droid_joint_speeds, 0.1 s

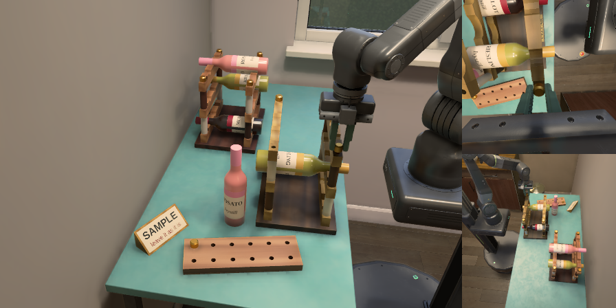R joints -41 13 109 0 59 -52, 348 163 262, 0 0 -100, -100 -4 0, 20. Torso joints 485. Base. Camera 452 985 757, 15 -82 -55, -98 -19 1

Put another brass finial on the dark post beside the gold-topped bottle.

[0.00, 0.08, 0.07, 0.00, -0.15, 0.00, 1.00, -0.001, 0.000, 0.000, 0.00]
